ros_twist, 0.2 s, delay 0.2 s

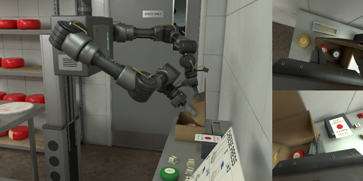R 597 16 153, 76 -5 -65, -7 -100 0, 2. L 610 215 182, 32 1 -95, 3 -100 0, 2. Base. Camera 623 -1281 571, -23 94 -24, 97 24 0

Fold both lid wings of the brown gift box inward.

right_twist: {linear: {x: -0.034, y: -0.005, z: -0.041}, angular: {x: -0.03, y: -0.56, z: 0.05}}
right_gripper: {position: 0.000}
left_twist: {linear: {x: -0.051, y: 0.000, z: -0.037}, angular: {x: -0.02, y: -0.58, z: -0.09}}
left_gripper: {position: 0.000}
cmd_vel: {linear: {x: 0.000, y: 0.000}, angular: {z: 0.00}}
